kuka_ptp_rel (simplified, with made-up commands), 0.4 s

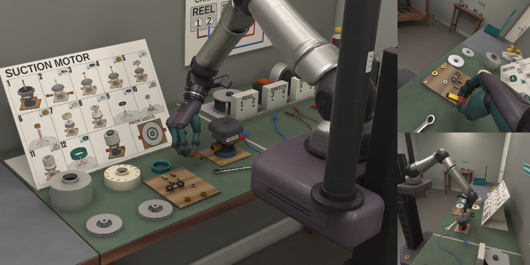R joints 10 68 -3 67 -145 -75 58, 544 -6 69, -25 -2 -97, -11 99 1, 10, tips 15 33 124, 24 58 125, 6 59 125, -10 42 56, -22 42 51. Torso joints 785. Base. Camera -594 898 808, 70 -57 -43, -63 -78 2

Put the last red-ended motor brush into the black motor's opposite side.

PTP_REL {A1 -9.87, A2 6.13, A3 -14.50, A4 -11.28, A5 -0.35, A6 -14.39, A7 -19.34}
GRIP(0.0)
